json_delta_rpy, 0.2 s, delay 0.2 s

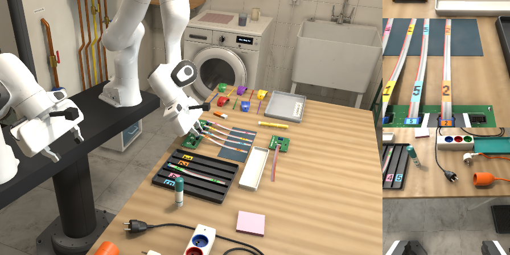R 470 -359 208, 62 11 -78, 17 -99 0, 80. L 583 153 43, 64 12 -76, 19 -98 1, 16. Camera 1141 -875 747, -43 75 -51, 86 52 4

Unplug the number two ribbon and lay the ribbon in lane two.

{"left": {"position": {"x": 6.2, "y": 0.9, "z": 41.4}, "grip": 0.00}}
